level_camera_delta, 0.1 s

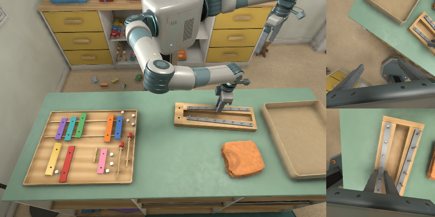R 288 832 580, 0 100 1, -5 1 -100, 26. L 533 632 849, 0 100 0, -73 0 -68, 128. Base. Camera 1658, -1 82 57, 100 1 0

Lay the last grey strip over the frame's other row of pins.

R500489500500500500506 L500500500500500500500 B500500500
